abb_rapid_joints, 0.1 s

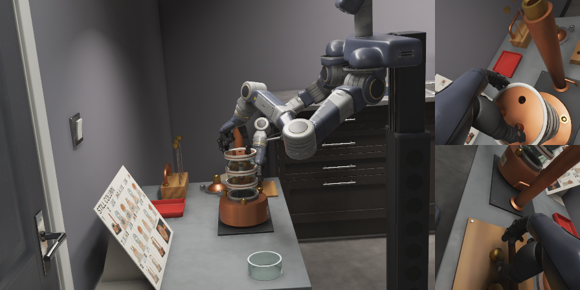R joints 80 66 -115 83 112 -48 -81, 405 -283 45, 2 5 -100, 35 93 5, 36, tips 15 22 124, 24 72 125, 6 72 125, -10 40 66, -22 39 59. L joints 32 70 -73 101 59 -79 28, 492 42 269, -8 0 -100, -82 56 6, 83, tips 14 2 125, 24 -96 126, 6 -96 126, -11 -43 56, -22 -42 51. Torso joints 613. Base. Camera 487 1875 753, 4 -97 -24, -100 -2 -8
T_ROB_R: MoveAbsJ [79.5,66.1,-115.2,82.5,111.8,-48.4,-81.5], vmax, fine, tool0;
T_ROB_R: g_MoveTo 35.6;
T_ROB_R: Set_thumb [14.6,21.8,124.1];
T_ROB_R: Set_index [23.6,72.3,125.4];
T_ROB_R: Set_middle [6.2,72.4,125.4];
T_ROB_R: Set_ring [-10.1,40.2,65.8];
T_ROB_R: Set_little [-21.7,38.6,59.2];
T_ROB_L: MoveAbsJ [32.3,69.8,-73.0,100.8,58.6,-78.9,27.8], vmax, fine, tool0;
T_ROB_L: g_MoveTo 83.0;
T_ROB_L: Set_thumb [14.2,1.8,125.2];
T_ROB_L: Set_index [23.7,-96.4,126.3];
T_ROB_L: Set_middle [6.2,-96.0,125.6];
T_ROB_L: Set_ring [-10.5,-43.4,55.5];
T_ROB_L: Set_little [-22.0,-41.5,50.7];
Set_torso [613.4];
Set_base [0.0,0.0,0.0];

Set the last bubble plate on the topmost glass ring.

T_ROB_R: g_MoveTo 35.7;
T_ROB_R: Set_thumb [14.8,21.6,124.1];
T_ROB_R: Set_index [23.4,72.3,125.3];
T_ROB_R: Set_middle [6.2,72.5,125.4];
T_ROB_R: Set_ring [-10.1,40.1,65.8];
T_ROB_R: Set_little [-21.3,38.9,58.4];
T_ROB_L: MoveAbsJ [32.4,69.2,-73.4,100.7,58.0,-78.4,27.6], vmax, fine, tool0;
T_ROB_L: g_MoveTo 68.5;
T_ROB_L: Set_thumb [13.9,-14.0,126.4];
T_ROB_L: Set_index [23.1,-89.5,127.6];
T_ROB_L: Set_middle [6.2,-85.5,125.4];
T_ROB_L: Set_ring [-10.3,-42.9,55.5];
T_ROB_L: Set_little [-21.3,-41.0,51.2];
Set_base [0.1,-0.1,0.0];
